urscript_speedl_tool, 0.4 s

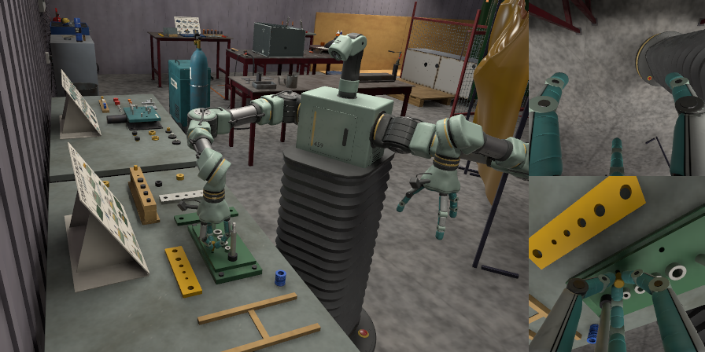R -104 691 1029, 0 100 0, 58 0 81, 10, tips 0 -11 147, 14 8 147, -10 6 146. L 478 525 960, 0 100 0, -82 0 58, 142, tips 0 82 147, 71 -41 147, -71 -41 147. Base. Camera 753, 3 41 91, 100 -7 0

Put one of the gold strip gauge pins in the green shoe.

speedl(in_tool([0.005, -0.001, 0.001, 0.00, 0.00, 0.00]), a=5) # right
rq_move(255) # right
set_thumb([0.000, 0.000, 0.000]) # right
set_index([0.000, 0.000, 0.000]) # right
set_middle([0.000, 0.000, 0.000]) # right
speedl(in_tool([0.000, 0.000, 0.000, 0.00, 0.00, 0.00]), a=5) # left
rq_move(0) # left
set_thumb([0.000, 0.000, 0.000]) # left
set_index([0.000, 0.000, 0.000]) # left
set_middle([0.000, 0.000, 0.000]) # left
set_base([0.000, 0.000, 0.000])
